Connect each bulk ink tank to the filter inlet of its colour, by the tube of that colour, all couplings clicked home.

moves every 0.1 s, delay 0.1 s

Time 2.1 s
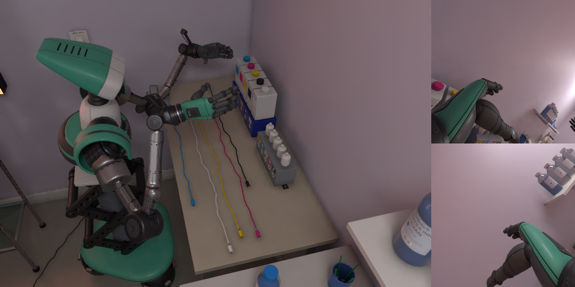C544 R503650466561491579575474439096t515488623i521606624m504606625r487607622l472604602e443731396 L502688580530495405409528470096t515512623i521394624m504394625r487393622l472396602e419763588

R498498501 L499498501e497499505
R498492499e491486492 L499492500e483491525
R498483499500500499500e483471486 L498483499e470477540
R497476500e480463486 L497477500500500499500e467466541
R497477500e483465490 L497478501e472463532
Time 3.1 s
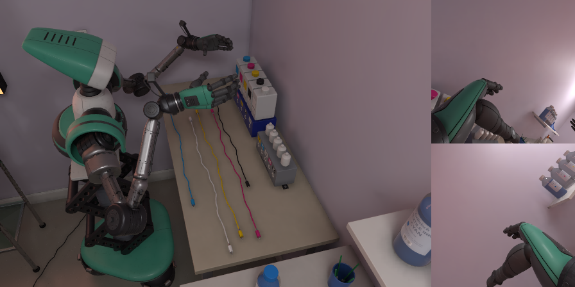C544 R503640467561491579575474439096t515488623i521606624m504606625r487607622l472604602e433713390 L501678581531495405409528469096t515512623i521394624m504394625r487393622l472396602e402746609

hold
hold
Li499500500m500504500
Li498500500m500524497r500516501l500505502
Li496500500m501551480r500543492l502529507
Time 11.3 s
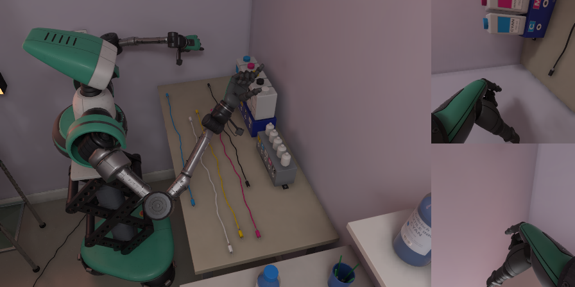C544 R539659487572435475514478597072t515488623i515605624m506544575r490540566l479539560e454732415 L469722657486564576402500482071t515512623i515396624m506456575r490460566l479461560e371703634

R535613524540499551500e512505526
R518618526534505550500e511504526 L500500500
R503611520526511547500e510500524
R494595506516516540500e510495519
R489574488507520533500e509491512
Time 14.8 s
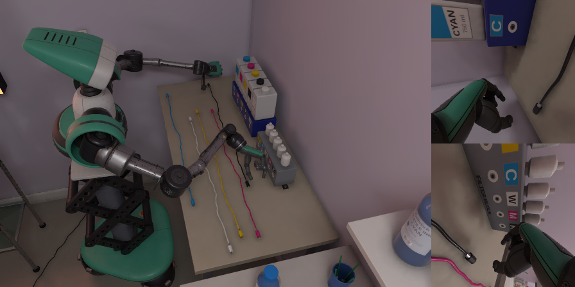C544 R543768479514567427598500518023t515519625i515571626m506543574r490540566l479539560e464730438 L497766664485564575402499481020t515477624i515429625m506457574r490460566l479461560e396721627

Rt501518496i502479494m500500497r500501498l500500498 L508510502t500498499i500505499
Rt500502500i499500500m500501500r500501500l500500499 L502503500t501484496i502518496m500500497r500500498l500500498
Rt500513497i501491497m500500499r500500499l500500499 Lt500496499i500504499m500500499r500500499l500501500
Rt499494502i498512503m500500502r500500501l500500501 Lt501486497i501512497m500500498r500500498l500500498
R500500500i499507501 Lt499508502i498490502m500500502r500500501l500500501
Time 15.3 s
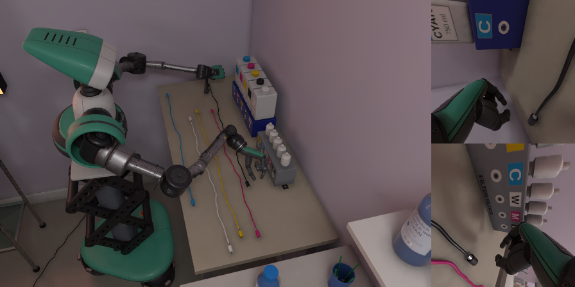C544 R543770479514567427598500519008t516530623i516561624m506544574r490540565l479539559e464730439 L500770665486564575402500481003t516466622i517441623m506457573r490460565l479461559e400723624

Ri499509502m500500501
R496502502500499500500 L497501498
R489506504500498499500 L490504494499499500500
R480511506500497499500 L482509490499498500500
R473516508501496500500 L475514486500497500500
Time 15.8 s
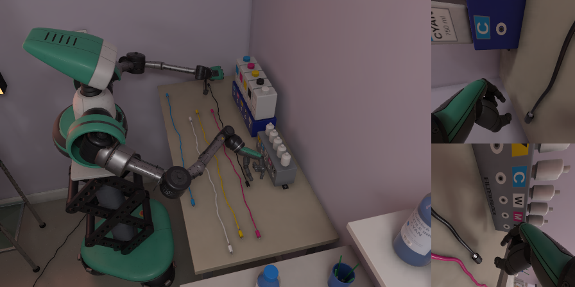C544 R541772480515566427598500520015t515525625i515568625m506544575r490540566l478539560e464731438 L498771663485565575402500481015t515474624i515432625m506456574r490460566l479461560e399723625

R475519508501496500500 L478517486500497500500
R485520505500498500500e496506497 L487518492500498500500
R495517501 L495516497
R500512500 L499513499
R500507500 L500508500
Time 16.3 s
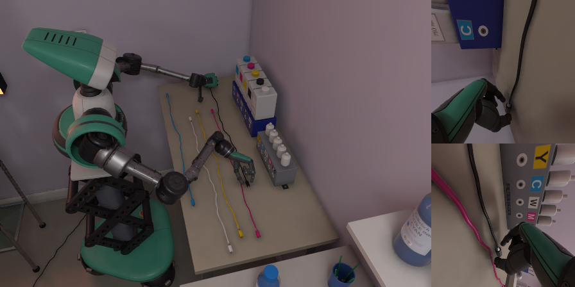C544 R532781482519567428597499524016t514525625i515568625m506544575r490540566l478539560e461735435 L490780659483565574403500478015t515475624i515432625m506456574r490460566l479461560e393726626

hold
Rt504501500
hold
Rt505500500
Lt501500500
Rt505504500i500498500 Lt500497500i500502500
R501502498t503505500i500496500 L501501501500499500500t500495500i500504500
R502502497i500496500 L501501502
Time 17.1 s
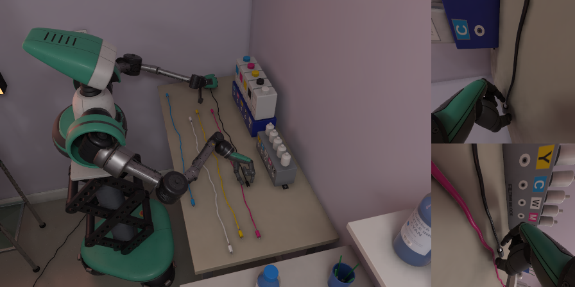C544 R532781483518567428597500524015t512525624i515567625m506544575r490540566l478539560e461736436 L490781659483565574403500478015t514474624i515432625m506456574r490460566l479461560e394726626

R502502497t503506500i500495500 Lt501496500i501504500
Rt503506500i500495500 Lt501496500i501505500
Ri500495500
Rt503507500i500495500 Lt500496500i500505500
Ri501495500 L500502500t500496500i500506500
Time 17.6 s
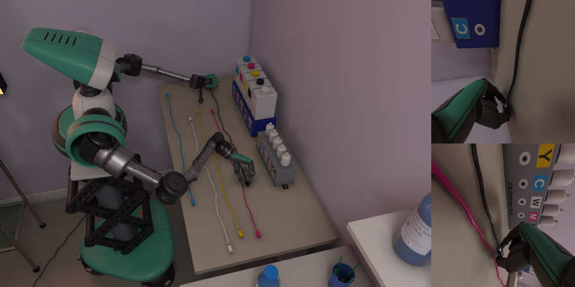C544 R532781482518567428597500524008t512529625i515561625m506544575r490540566l478539560e461736435 L490781659483565574403501477007t515468624i515436626m506457574r490460566l479461560e394726625

Rt504507500i501495500 Lt500496500i501506500
Rt504505499i501497499 Lt500498500i501507499
R501501499t504512497i501490497m500500498r500500499l501500499 L500501500t501495498i502508497m500500499
R501495499t505519494i503484494m500500497r500500497l501500497 L500495499t501489496i502514495m500500497r500500497l500500497
R500487498t505522493i503480493m500500497 L500487497t502483494i503518493l501500497
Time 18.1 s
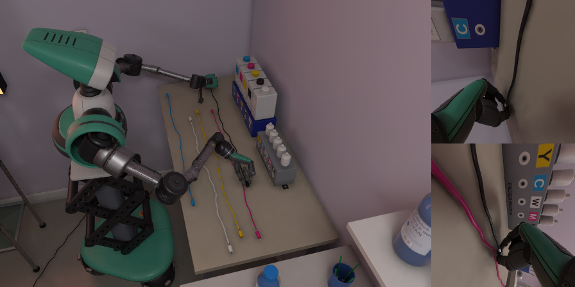C544 R533781482518567428597499524004t512532625i516558626m506544574r490540566l478539559e461736435 L490781659483565574403501477003t515465625i515439626m506457574r490460566l479461560e394726625

R499476495t504519494i503484494m500500497r500500497 L499476492t502485495i502514495m500500497r500500497
R495470491t503513496i502489496m500500497r500500497l501501497 L497471486t501491497i501508497m500500497r500500497l501499498
R492471484500495500500t503511497i502491497m500500497 L494472481500505500500t501492498i501506498m500500497l501500498
R489477478500488500500m500500497r500500497 L491477475500510500500t501491497i501508497m500500497r500500497l500500498
R485481468500483500500t502513496i501488496m500500497r500500497l500500498 L486481467500515500500t501489497i502511497m500500497r500500497l500500498e475482511
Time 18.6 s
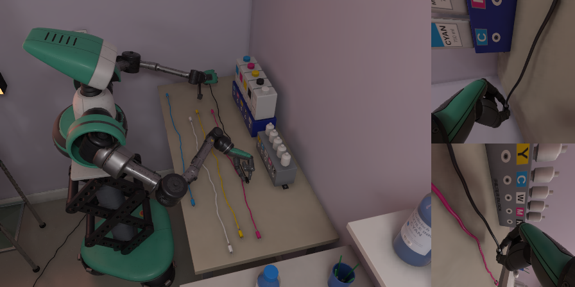C544 R531770478521567429596499527002t513533625i516557626m506544569r490540561l479540555e461732429 L490770654485565575402500479002t515465624i516440625m506456570r490460561l479460556e391723628

R482482461500481500500t502515496i501486495m500500497l500500498 L482482459500518500500t501487496i502513496m500500497l500500498
R481483458500481501500t502516495i502484494m500500497r500501498l500500498 L481483456500520500500t502486495i503514495m500500497r500499497l500499498
R482485461500481501500t503518494i503483493m500500497r500501498l500501498 L482485455499520501500t502484494i503516494m500500497l500499498
R485487467500480501500t503520494i504481493 L486486457499520501500i503517494m500500497
R489489473500480500500t503521493i504481492m500501498r499501499 L491489459499520500500m500499498r500499499l500499499
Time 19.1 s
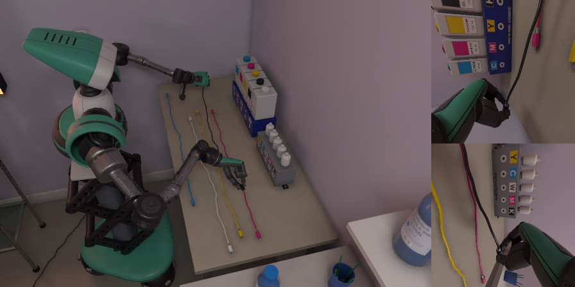C544 R523761460543567439582499557002t513533625i516557626m506544565r490541558l479540552e445720399 L482761633509564576401501511001t515464624i517440625m506456565r490459557l479460552e378714632

R493491480500480500500l500501499 L497491461500520500500m500499498l500499499
R496493486500480501500i499481492r499501499 L502493463500520500500
R501496492500480501500 L507495465499520500500r499499499
R505498498500480500500t509518494r500502499 L512497467499520500500
R508500504500480500500 L516499469500520500500
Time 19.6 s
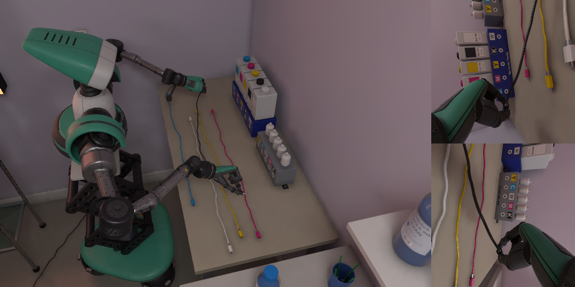C544 R521757451561567458557500582000t509536624i520556626m506545563r490542556l478542551e428706386 L482756613535564568411500546002t515464624i517440626m506455562r490458556l478458551e372710633

R509501508500480501500t511518494 L518500470500520500500
R509501512500480501500 L518501471499520500500
R509501515501480501500 L519502471499520500500
R510502519501481500500 L521502471500521500500
R511503522500480500500 L522503471500521500500
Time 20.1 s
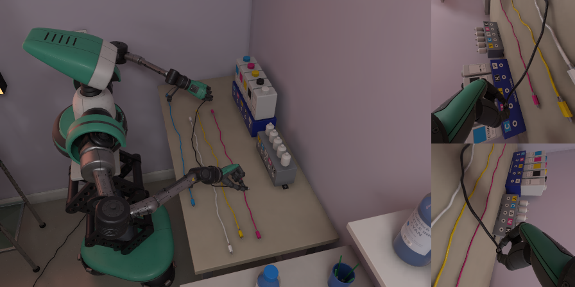C544 R525757457572567482524500597001t513535625i519557626m506545563r490543556l478542550e427705385 L492756596557564551433500574002t515464624i517440626m506455562r490458556l478458551e378714632

R511505524500480500500t507517494i499483493 L523504472500520500500e524502496
R511504525500480500500t507519493i500481492 L523505474499520500500
R512504524500480500500t507520493e521511513 L523504479499520500500t503484495r500499500
R515503522500481500500t504521493i503482493e523512516 L523504484500519500500
R523505522500487500500t501520493e527515521 L530504488500514500500
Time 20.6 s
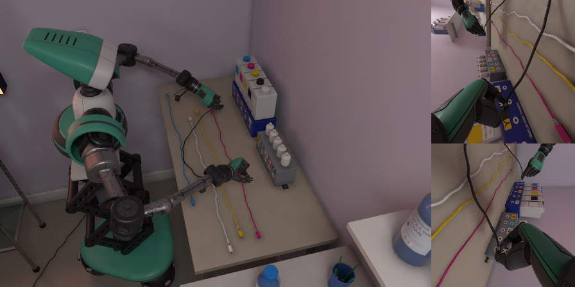C544 R531759470574567507490500599002t518533625i516557626m506545563r490543556l478542550e436710390 L505759582571565528463500593002t515464624i517440626m506455562r490458556l478458551e390715630

R529507523501493500500e529517525 L536506490500507500500
R528507517500497500500 L533507495500503500500
R522504510500498500500 L524504500500502500500
R511501504t499518494i503484494 L511501501
Rt498512496i502489496 L502500500t503489496i501512496
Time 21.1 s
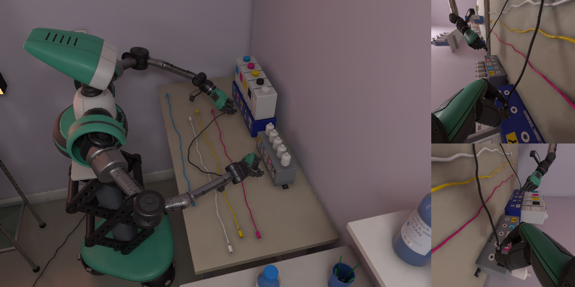C544 R544762480572567518476500597002t518534625i516557626m506545563r490543556l478542550e448717401 L521761578574565518476500597002t516464624i517440626m506455562r490457556l478458551e405717624

Rt498510497i502490497 Lt502494498i499507498
Rl500500501 Lm500500501
Rr500500501 Li500507498
hold
R501500499
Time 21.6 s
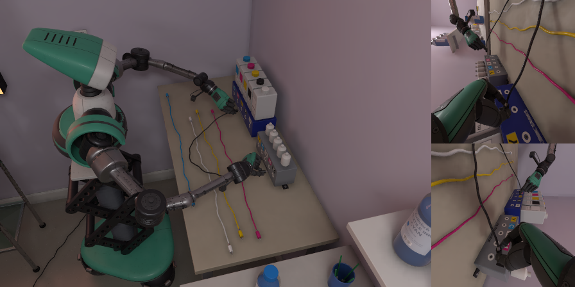C544 R545762480572567518476500597003t515533625i516558626m506545563r490543556l478542551e449718402 L521762578574565518476500597003t517465624i515439626m506455563r490457556l478458551e406717624

L499500501
R500499499
L500500500
Rt499510497i501488496m500500501
hold
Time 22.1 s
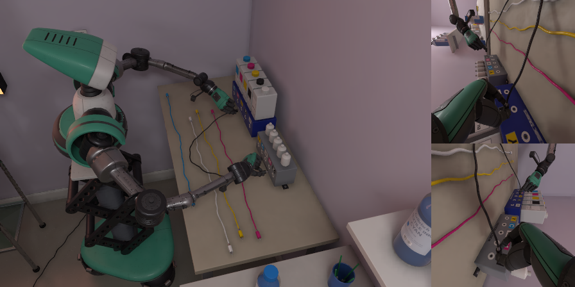C544 R545762480572567518476500597003t515533625i516558626m506545563r490543557l478542551e449718402 L521762578574565518476500597003t517465624i515439626m506455563r490457556l478458551e405717624

hold
Lt499493498i501508497
hold
hold
hold
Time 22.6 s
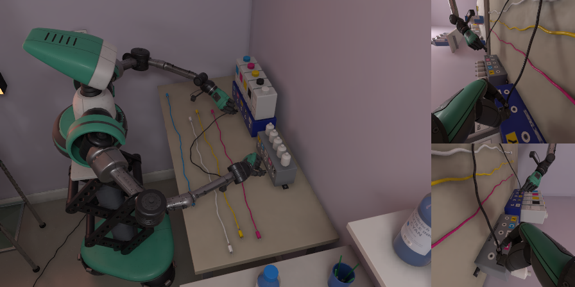C544 R545762480572567518476500597003t513533625i516558626m506545564r490543557l478542551e449718402 L521762578574565518476500597003t516465624i515439625m507455563r490457556l478458551e406717624

hold
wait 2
R501506501t501513496i503486495 L502506499500501500500t501490497i502511497
R502513502t501514496i503485494m500500499r500500499 L504512497500502500500
R504520503500499500500 L507519495500504501500t500489497
R506521503 L509521496499504502500t500489496
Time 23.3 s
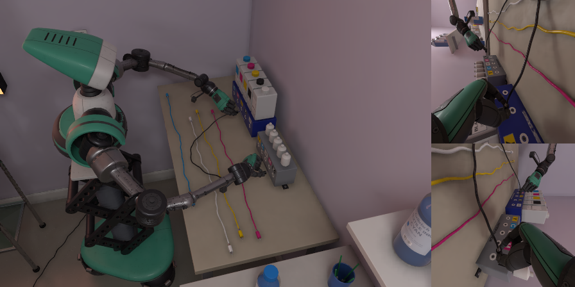C544 R545764480572567518476500597003t513533625i516557626m506545564r490543557l478542551e449719403 L522763578574565517477500597003t516465624i516440625m507455563r490457556l478458551e407719623

R508516503 L511517498
R509508503 L511508500500501500500
R508502503t504515496 L509502501
R506500502499500500500 L506500501
R505499501 L505499502
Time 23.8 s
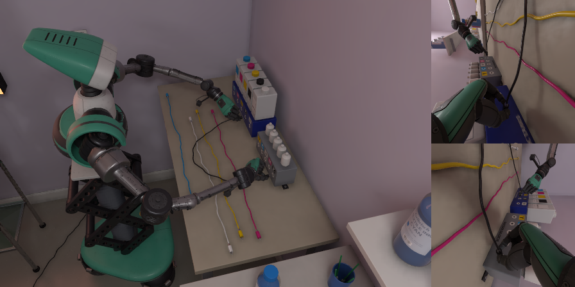C544 R549771482572567519475500597002t512533625i517556626m506545563r490543556l478542551e452723408 L527771577574566514482500598002t515464624i516439626m506455563r490457556l478458551e411724618

R504499501 L504500501
R505499501 L504500501
R505499501 L504500501
R504499501 L505499502
R504500500t503511496i501492497 L505499502t501489497i502513496m500500499
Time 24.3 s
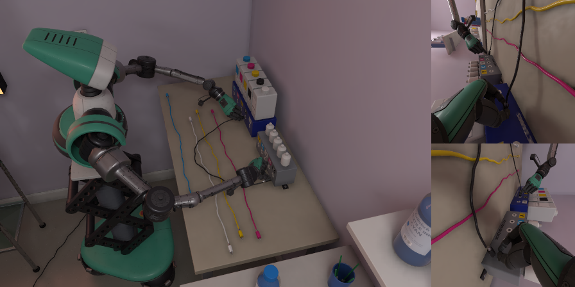C544 R552771483572567518475501597000t514540623i518550623m506545563r490543556l478542551e454724410 L530771578574566514482500598002t516464624i516439626m506455563r490457556l478458551e413724617

R504500500t503514495i501489496 L506499502t501487495i502516494
R504501500t501502501i499502502m500499511r500497510l501497508 Lt501484494i503519493
Ri499501502 Lt500481493i503521492
Rt502503501 L504499503t500479492i504524490
Rt502508497i501492497r500500502l500500502 Lt500477491i504525489
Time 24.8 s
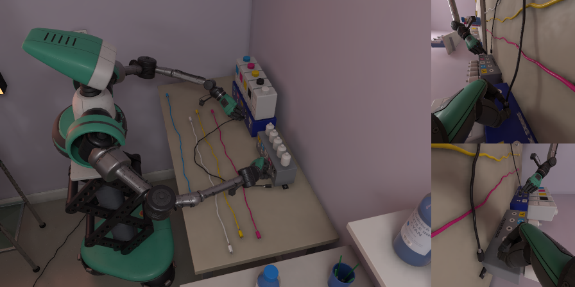C544 R554771483572567518475501597000t513540625i517552625m506544571r490540563l479539557e455724412 L531771578574566513482500598001t517464623i517440626m507455562r490457556l478458551e414725616

Rt502508498i501493498m500500497r500500497l501500497 L501500500500500500500
Rt502506498i501495498l501500497
Rr500500497 Lt500478491
Rt502505499i501496499m500500497r500501498l500501499 L501500501
Rt501503499i500502500m500499500r500501500l500501500
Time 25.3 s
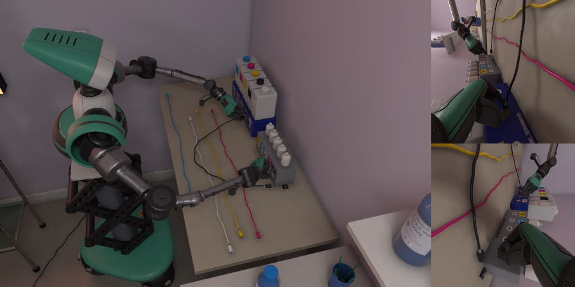C544 R554771483572567518475501597000t514540625i517550625m506544570r490540563l479539556e455724412 L531771578574566513482500598001t517463624i515440625m507455562r490457556l478458551e414725616

Rt501503499m500500502r500500502l500501502
Rt501504499i500501500m500500504l500500502
Rt501503499r500500502l500500502
Ri500502500m500500502r500500502
Rl500500501 Lt499478491
Rm500500501
hold
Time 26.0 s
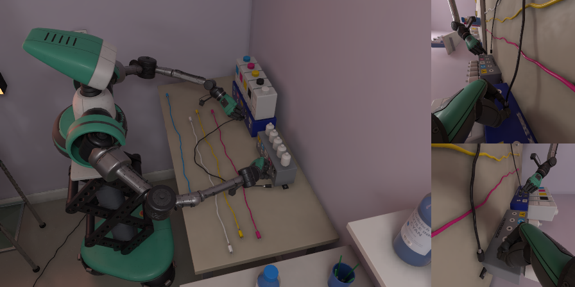C544 R554771483572567518475501597000t514539625i517550625m506544573r490540565l479539559e455724412 L531771578574566513482500598001t517463624i515440625m507455562r490457556l478458551e414725616

Rl500500501
hold
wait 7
Lt498478491i505526489
hold
hold
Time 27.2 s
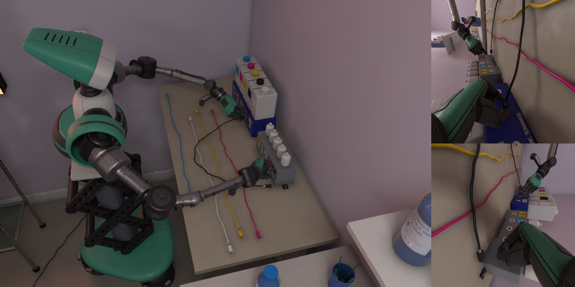C544 R554771483572567518475501597000t514539625i517550625m506544574r490540566l478539560e455724412 L531771578574566513482500598001t516463624i515440625m507455562r490457556l478458551e414725616

R499500500
R498500499
R498500499t501503499
R498500499
hold
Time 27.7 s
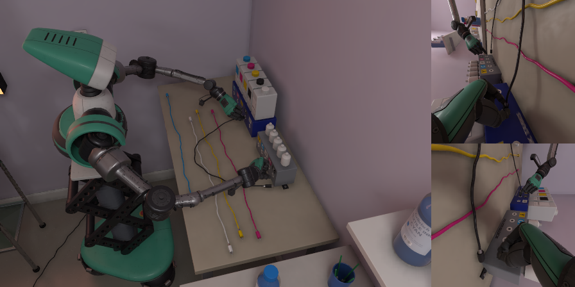C544 R553771483572567518475501597000t514539625i517550625m506544574r490540566l478539560e454724411 L531771578574566513482500598001t516463624i516440626m507455562r490457556l478458551e414725616

Rt501504499
hold
hold
hold
R500500500
hold
R500500501
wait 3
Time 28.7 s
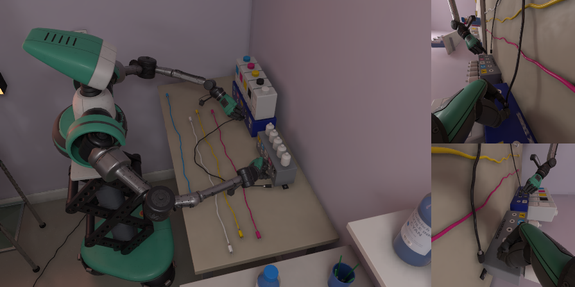C544 R553771483572567518475501597000t514539625i517550625m506544574r490540566l478539560e454724411 L531771578574566513482500598001t516463624i516440626m507455562r490457556l478458551e414725616

Rt501503499
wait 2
Rt501504499l501500499 L503500501
L504500502500501499500t499475489i506529486
Rm500500499 L506500503
L507500504500501499500t499474488
L509499505
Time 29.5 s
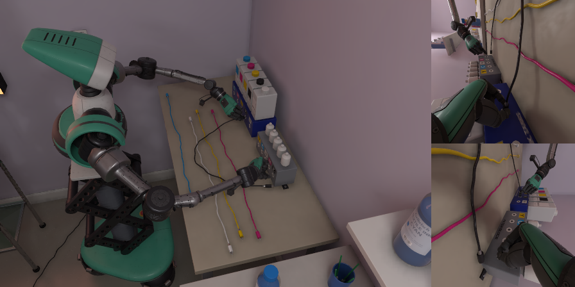C544 R552771483572567518475501597000t514539625i517550625m506544574r490540566l479539559e454724411 L531772578574566512483500599001t516463624i516440625m507455562r490457556l478458551e414725615

R501501500 L510499505
L511498505
L511499506t502474488
L509500505
hold
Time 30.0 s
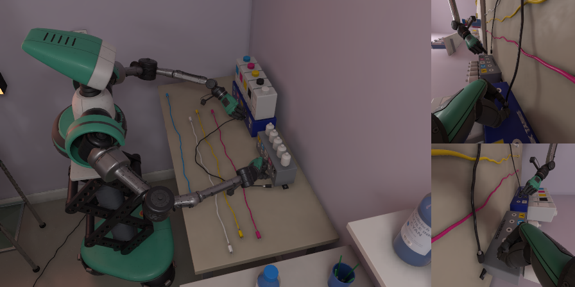C544 R552771483572567518475501597000t514539625i517550625m506544573r490540566l479539559e454724411 L532771579574566511484501599000t516463623i516440625m507455562r490457556l478458551e415726614

Ri500502500
Rt501503499
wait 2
Rt501504499
Rr500500499
hold
L507500504
L503499502
L500499500
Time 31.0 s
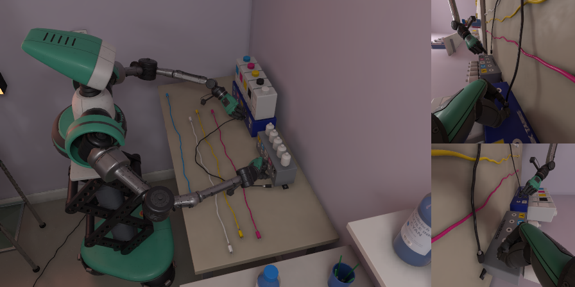C544 R552771482572567518475501597000t514539625i518550625m506544573r490540565l479539559e454724411 L532771579574566512484500599000t517463623i515440625m507455562r490457556l478458551e416726614

L497499499
L495499497
Lt502478491i505525489
Lt503475489i505527487
Rt501503499 Lt504473488i506528487
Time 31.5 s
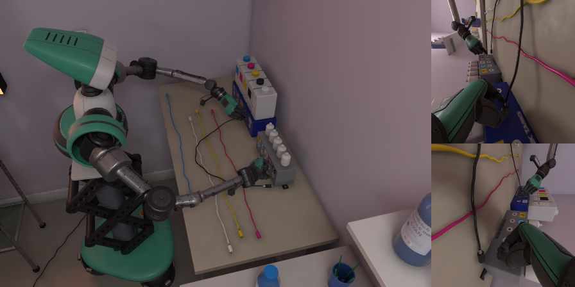C544 R553771483572567518475501597000t514539625i518550625m506544573r490540565l479539559e454724411 L532771578575565512483501599001t515463624i515440625m507455562r490457556l478458551e414726616

hold
hold
Ri500502500 L497498498t503478491i504523490
R500498500t501499499i500507501 L498498498t501491497i501509497
Rt501489500i499517502m500500501r500500501 Lt500501500i499500500
R499497500t501482499i498524501l500500501 L497497498i494498500
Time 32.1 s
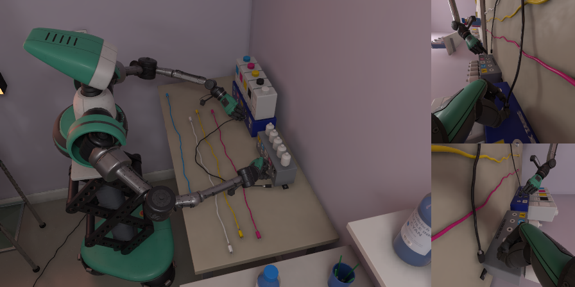C544 R553771483572567518475501597000t514538624i518550625m506544573r490540565l479539559e454724411 L532771578575565513483501599001t515464624i522440626m507455562r490457556l478458551e414726616

R496492499i498522500 L495490498t501502500i498498500
R492484497t500490500i499511499 L492483498t501501500i499498500
R487474495t500497500i499502499 L486474498t500505500i499495500m500500501r500500501l500500501
R481467494 L480468498t500511500i499491499m500501505r500503503l501502503e485480517
R475463489t500501500 L472464500m500503506r500502506l501503504
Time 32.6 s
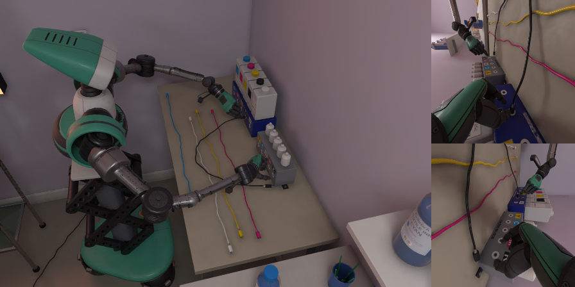C544 R550765482572567518475501597023t515520624i516574626m506544574r490540566l479539560e452721407 L528765577575565512483501599006t515467624i515436626m507455562r490457556l478458551e411722619

R471465485 L467466502i500495500m500500506r500501504l500501503
R475473485 L471474503m500500506r500500503l500500502
R482483489i500499500 L479483503m500499506r500500502l500500502
R492493494t500501501 L489493502t500501501m500500502r500500502
R498498498 Lm500500502r500500502l500500502
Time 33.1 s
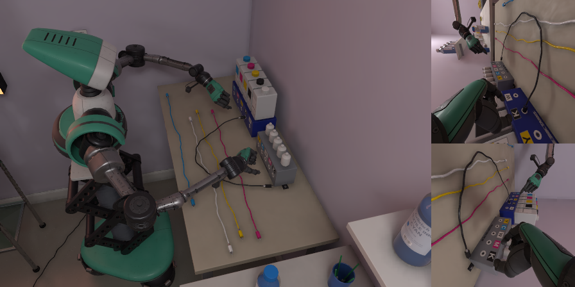C544 R538750475572567518475501597022t515521624i515572626m506544574r490540566l479539560e443713395 L514750578575565512483501599019t515477624i515428626m507457572r490459562l478460556e400714627

Rt500501500 Lr500500502
Lr500500502l501500502
Lr500500502
hold
L499499500l500500501
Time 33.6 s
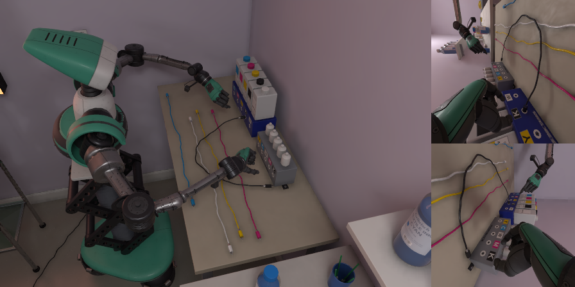C544 R537750475572567518475501597020t515522624i515572626m506544574r490540566l479539560e442713395 L513750578575565512484501599020t515478625i515428626m507457574r490459565l479461558e399714628

R500499500 L499498500
hold
hold
hold
R504506503500503500500i500499500
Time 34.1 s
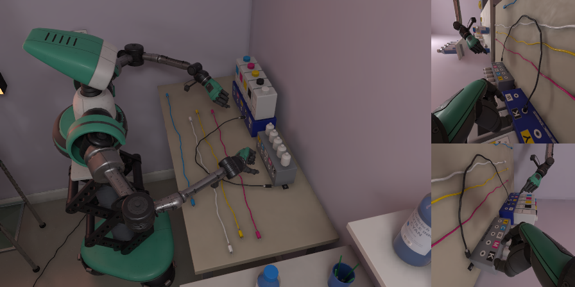C544 R537750475572567518475501597020t515522624i515572626m506544574r490540566l479539560e442713395 L513749578575565512484501599020t515478625i515428626m507457574r490459566l478461559e399714628

R510513507500507500500t501507499i501492498m500500499r500500499l500500499
R516521512500512500500t500501500i499497500m500500501r499500500l500499500e512504511
R521526515500516499500t500504499i500495499m499500500e516505515
R523529517500517499500t501512497i501488497m500500498r500500498l500500498
R522529517501516500500t500502500i500498500m499500500r501500500l500501500
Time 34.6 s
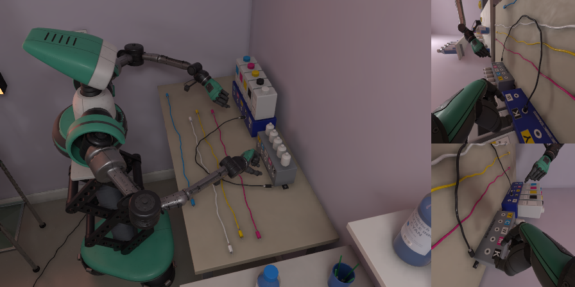C544 R543757478574567507490501600015t515525624i515568625m506543574r490540566l479539559e447714399 L513749578575565512484501599020t515478625i515428626m507457574r490459566l478461559e399713628

R517522514501513499500t501508498i501492498m500500499r500500498l500501499
R511515509500509499500t499493502i499508502m500500502r500500502l500500501
R505507504500505499500
hold
hold
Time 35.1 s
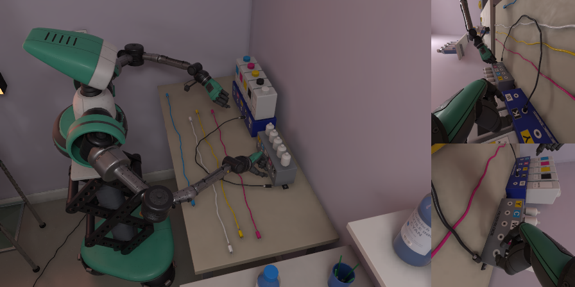C544 R551768484574567493510500600011t515528624i516565625m506543574r490540566l478539559e453720407 L513749578575565512484501599020t515478625i515428626m507457574r490459566l478461559e399713628

hold
hold
hold
R501506495500498500500
R501513489500495501500
R502521482500493501500
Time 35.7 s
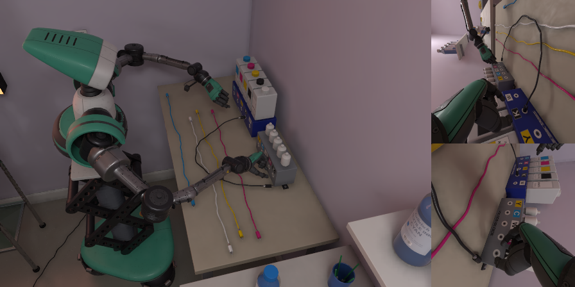C544 R551768484574566493509500600015t515525624i515568625m506544574r490540566l478539559e453720407 L513749578575565512484501599020t515478625i515428626m507457574r490459566l478461559e399713628

R502524481500492500500
R501524487
R501519494
R500514499
R500509500
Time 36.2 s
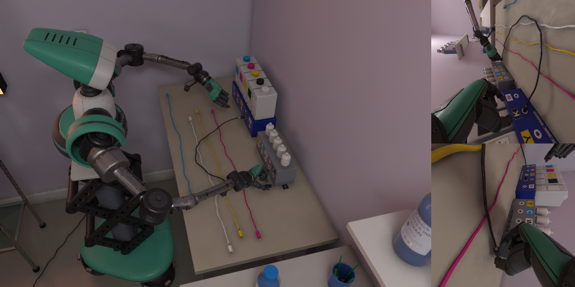C544 R552780477574567500500500600015t515525624i515568625m506544574r490540566l478539559e452723407 L513749578575565512484501599020t515478625i515428626m507457574r490459566l478461559e399713628

hold
Ri500501500
hold
Ri500501500
Rt501503500i500499500
Rt501505500i500497500
hold
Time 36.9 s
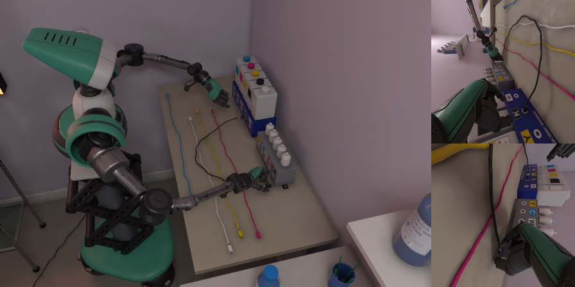C544 R552781477575567500500500600015t514526624i515568625m506544574r490540566l478539559e452724407 L513749578575565512484501599020t515478625i515428626m507457574r490459566l478461559e399713628

Rt501505500i500496500
R500502499t501504500i501495500
Rt501504500
Rt501504500i501494500
R500502499t501504500i501494500
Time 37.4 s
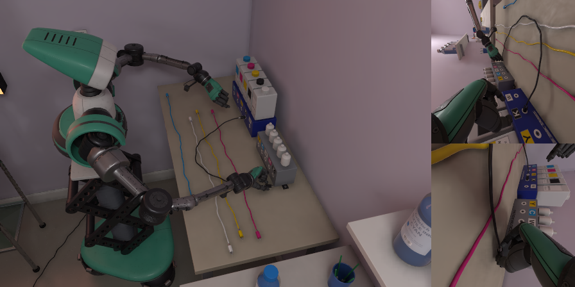C544 R552781477575567500500500600008t514531624i515566626m506543574r490540566l478539559e452724407 L513749578575565512484501599020t515478625i515428626m507457574r490459566l478461559e399713628

Rt501504500i501493500
Rt500504500i501492499
R500501499t500501500i501495499
R499496499t501507498i502490497m500500499r500500499
R497488499t502514495i503484494m500500497r500500497l501500497
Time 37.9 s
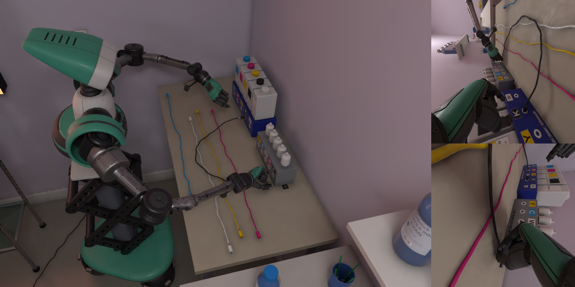C544 R552781477575567500500499600003t515535625i515562627m506543574r490540566l478539559e452724407 L513749578575565512484501599020t515478625i515428626m507457574r490459566l478461559e399713628

R494476500t502516494
R489468501500499500500t501510497i501491497m500500497r500500497e496482488
R483466502500493500500t501508498i501493498m500500497r500500497l501501498
R479470503500487501500m500500497r500500497l501501498
R482475504500483501500t501510497i501490497m500500497r500500497l500500498
